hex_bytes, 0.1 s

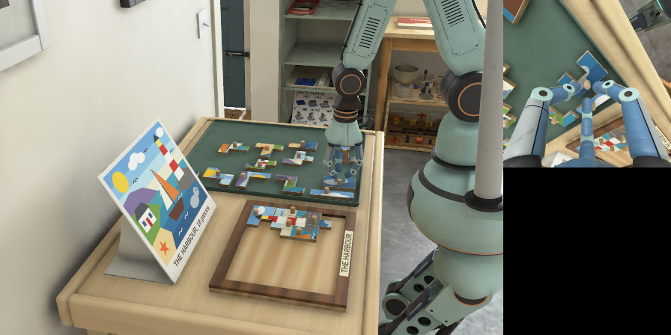R 226 673 1213, 0 100 0, 8 0 -100, 22, tips 0 -19 146, 17 9 147, -16 9 147. Base. Camera 729, 0 48 88, 100 1 0

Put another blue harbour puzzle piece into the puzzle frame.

803802804800800800D7C800800800800800800800800800800800800
